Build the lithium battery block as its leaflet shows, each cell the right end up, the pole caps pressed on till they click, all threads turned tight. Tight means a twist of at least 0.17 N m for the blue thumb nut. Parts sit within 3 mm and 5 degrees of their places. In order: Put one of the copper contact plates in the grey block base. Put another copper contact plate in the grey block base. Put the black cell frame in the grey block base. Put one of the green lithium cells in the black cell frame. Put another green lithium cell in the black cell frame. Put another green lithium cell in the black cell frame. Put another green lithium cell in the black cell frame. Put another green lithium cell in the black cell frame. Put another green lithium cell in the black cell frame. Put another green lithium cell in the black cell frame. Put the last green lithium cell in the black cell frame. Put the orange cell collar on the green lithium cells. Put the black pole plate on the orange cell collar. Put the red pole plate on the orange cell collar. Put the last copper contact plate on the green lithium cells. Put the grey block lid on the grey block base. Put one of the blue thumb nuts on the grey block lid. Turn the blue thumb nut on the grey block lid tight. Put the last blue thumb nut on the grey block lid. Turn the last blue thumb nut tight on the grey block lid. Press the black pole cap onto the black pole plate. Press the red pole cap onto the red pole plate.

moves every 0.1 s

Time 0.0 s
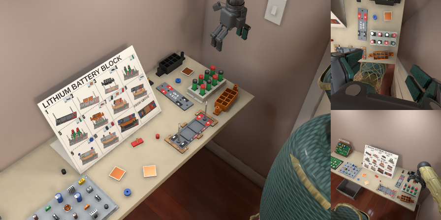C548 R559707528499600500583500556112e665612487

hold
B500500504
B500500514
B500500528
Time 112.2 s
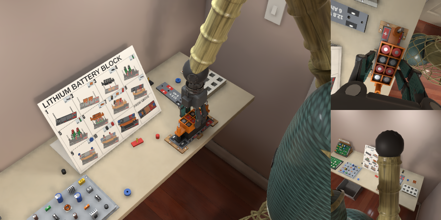C548 R524753474501600499571499430064e564582463

R499471504500498500500e527483497
R496472509501494500497e525486501
R491484518501489501500e515494511
R488497526501485501495e504503521
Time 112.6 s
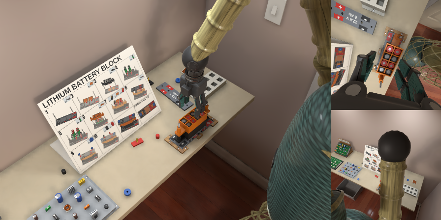C548 R522741479500600501577501437061e574577464

R485506534501481501500
R482509540502477501497
R481510543503475502500
R481511543503474502496
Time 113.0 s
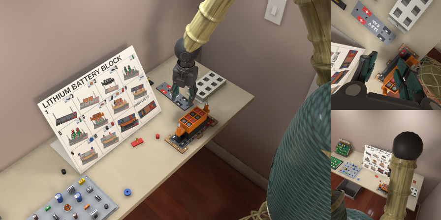C548 R516744493498600502592502460054e572582479

R480511543503474502500
R478511543504474501497e497519538
R476511541504474501500
R474511539504474501496
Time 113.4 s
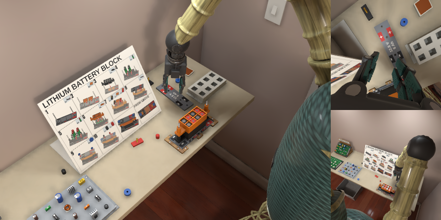C548 R505750513495600505600505503047e571591497

R472510538505474501500
R470510537505475501497
R469511536505475501500
R468511535505474501497e497528533
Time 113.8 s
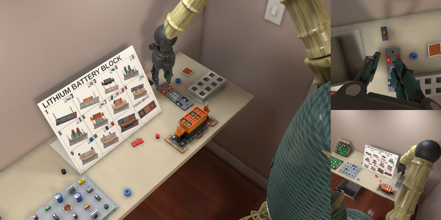C548 R492754530491599509591505541039e569601511

R469510533505475500500
R472509531504478500500
R477507524504482501500
R484505517503487501500
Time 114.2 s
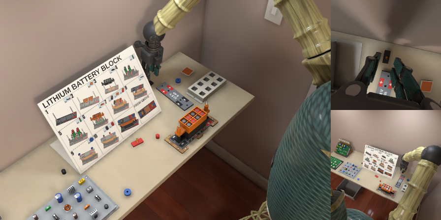C548 R481758542489599510575501566036e568613523

R490502509502492501500
R495501504
R498501501501499500500
hold
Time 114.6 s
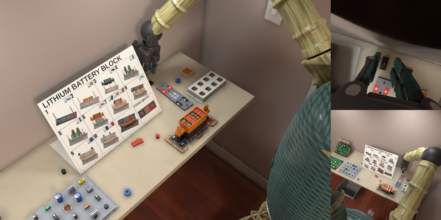C548 R478759546487598512568500573036e567616525

R499499499
hold
hold
hold
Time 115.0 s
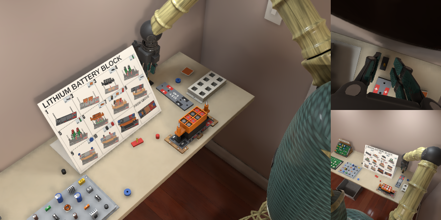C548 R478759546487598512568500573036e567616524

R500509499500501500500
R501519499500502500500
R501523499500502500500e490512502
R500520499e492511503
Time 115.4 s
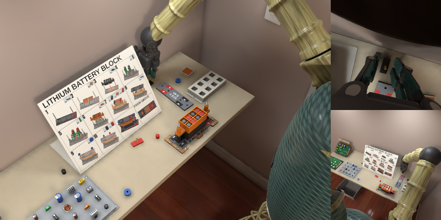C548 R478767546488598512570500572036e563619524

R500512500e494507501
R501506499
hold
hold
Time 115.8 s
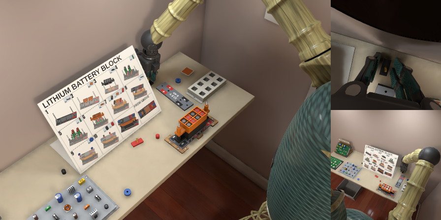C548 R478769545488598512570500572036e561621525

R500500500
R500500500500500500473
hold
hold
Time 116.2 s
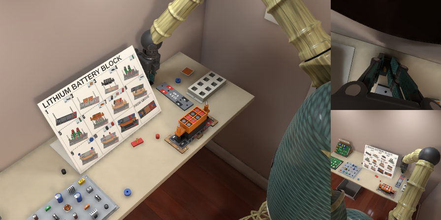C548 R478770546488598512570500572020e561621525

hold
hold
hold
R500494498
R502483496
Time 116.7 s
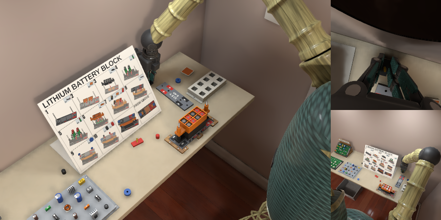C548 R478768545487598512570500572020e562620524

R506476490
R512476481
R517481470
R521483461e508471477
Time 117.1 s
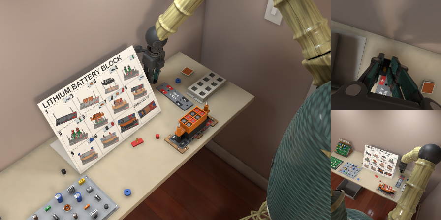C548 R484759536487598512569500572020e566610519

R525484456
R527483455
R527483454499501499500
R526484453
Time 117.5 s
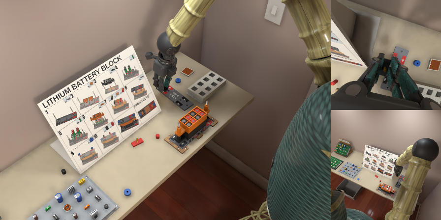C548 R495752516487598513570500571020e569597504

R525484452e509473465
R524484452e510475465
R522484451500500500500e510476464
R521484451e510478464
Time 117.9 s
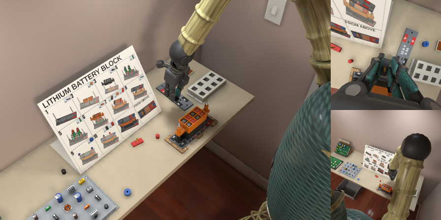C548 R506745496487598513570500571020e572585487

R519484450
R517484451
R515487455
R513492462
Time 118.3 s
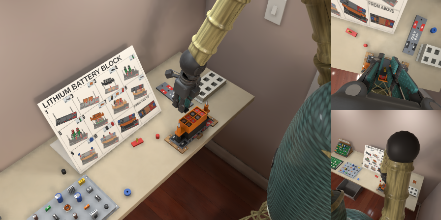C548 R514739476487598513570500571020e577577470

R509500471
R505511481
R503515489
R501511495
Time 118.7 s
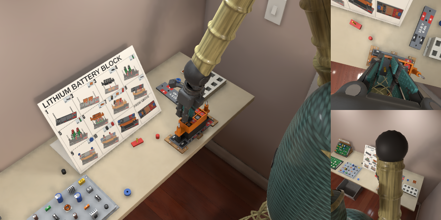C548 R516743469488598513570500571020e574577461

R500505499
hold
hold
hold
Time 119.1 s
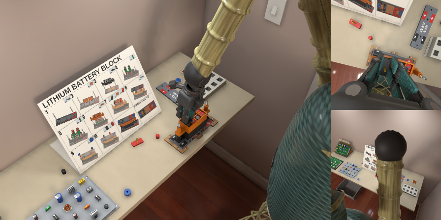C548 R516744469487598512570500571020e572577460

hold
R500500500
hold
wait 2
R500504500500501500500
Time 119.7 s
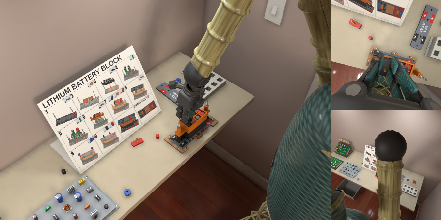C548 R516744469487598512570500571020e572577460

R501508500501501501500
R500509500
R500506499
R500504499
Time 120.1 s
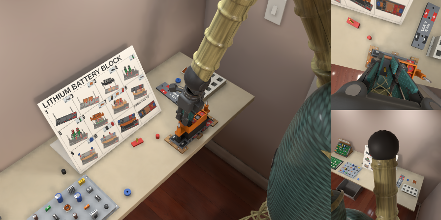C548 R516747469487598513571500571020e568579455

R500504500
hold
hold
hold
R500499500
